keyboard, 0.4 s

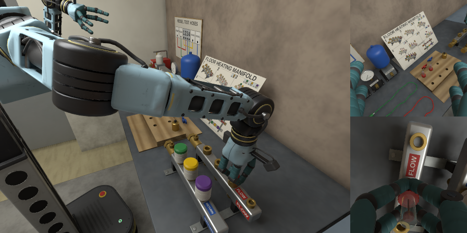R 150 410 328, -1 100 0, -83 0 -56, 0, tips 19 -5 129, 19 6 130, -19 5 130, -19 -5 130. L -358 65 933, 89 44 -15, -28 24 -93, 112, tips 19 66 131, 19 -66 131, -19 -66 131, -19 66 131. Base. Camera 514, -2 54 84, 100 4 0

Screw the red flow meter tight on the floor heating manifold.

R> q5 z13 thumb 0 -27 10 index 0 35 16 middle 0 36 16 ring 0 -36 16
